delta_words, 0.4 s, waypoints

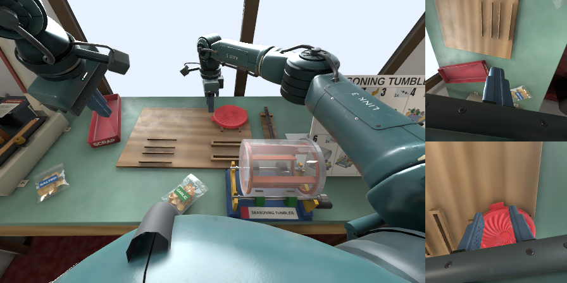R -10 392 540, -1 100 0, -12 0 99, 40. L -231 223 289, -9 94 33, -20 30 -93, 0. Base. Head -15 48. Camera 479, 0 74 67, 100 0 0

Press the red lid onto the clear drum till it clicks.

R right 6 down 61 near 1 ccw 2 L right 0
